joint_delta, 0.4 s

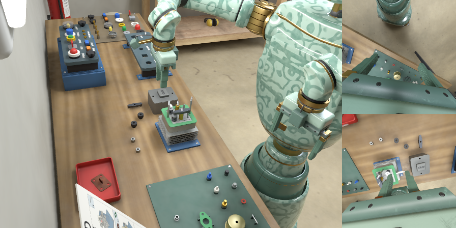R joints 110 55 -94 105 -120 115 29, 472 -279 194, 0 0 -100, -30 -95 0, 33. L joints 131 39 -110 132 136 -88 112, 340 138 198, 0 -1 -100, 0 100 -1, 110. Torso joints 320. Base. Camera 958 368 740, -49 -59 -65, -80 59 6

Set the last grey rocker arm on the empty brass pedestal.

R476576465422485459364500 B500500500
